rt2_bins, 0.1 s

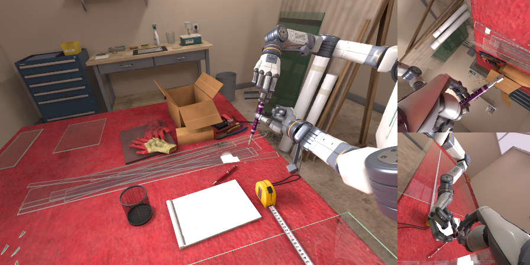R 441 80 290, 16 29 -94, -30 92 24, 6, tips 15 36 124, 24 56 125, 6 58 125, -10 43 56, -22 42 51. L 443 101 235, 98 -17 13, 12 94 33, 10, tips 14 -34 124, 24 -59 125, 6 -59 125, -10 -43 56, -22 -42 51. Camera 266 737 579, 48 -70 -53, -85 -51 -9

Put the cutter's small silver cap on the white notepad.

0 128 128 128 121 117 166 255 128 128 128 128 128 128 128 128 128 128 128 128 128 128 128 128 128 128 128 128 128 255 128 128 128 128 128 128 128 128 128 128 128 128 128 128 128
